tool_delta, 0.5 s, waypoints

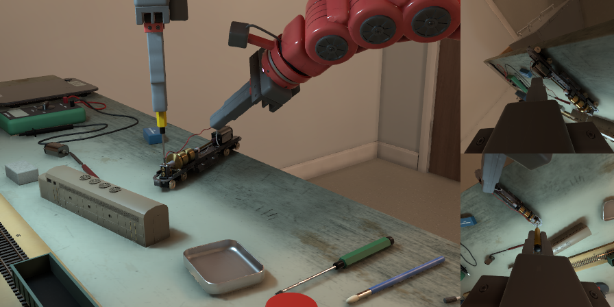R -94 169 714, 0 100 0, 10 0 -100, 10. L -23 231 835, -62 62 48, 1 61 -79, 0. Camera 1140, -1 32 95, 100 3 0

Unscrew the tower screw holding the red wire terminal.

R500500494500500500491 L502502502500501499501
